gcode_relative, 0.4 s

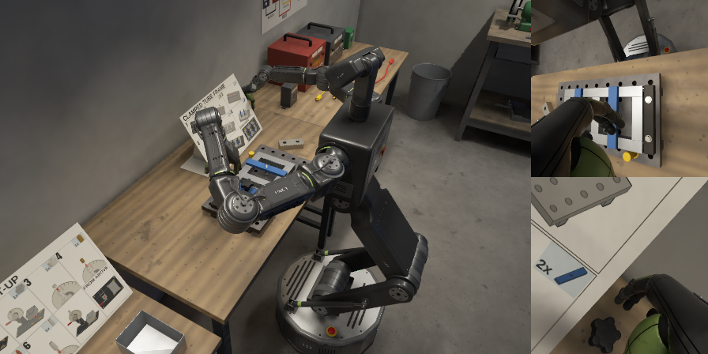R 676 -369 879, 0 0 -100, 99 11 0, 68, tips 15 5 124, 24 88 126, 7 88 126, -10 40 66, -21 39 59. L 371 298 1070, 43 11 -90, 69 60 40, 64, tips 15 -7 124, 24 -86 126, 6 -86 125, -10 -41 66, -22 -39 60. Base. Camera -221 1087 1892, 36 -67 -65, -88 -47 1

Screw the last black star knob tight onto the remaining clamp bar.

T1 G91 G1 X-0.3 Y-0.7 Z-0.9 A0.0 B0.0 C0.0 S62.2
T1 M100 (thumb) -0.1 6.2 0.0
T1 M100 (index) 0.0 -4.2 0.0
T1 M100 (middle) 0.0 -5.2 0.0
T2 G91 G1 X-0.4 Y-0.2 Z0.2 A0.0 B0.0 C0.0 S64.6
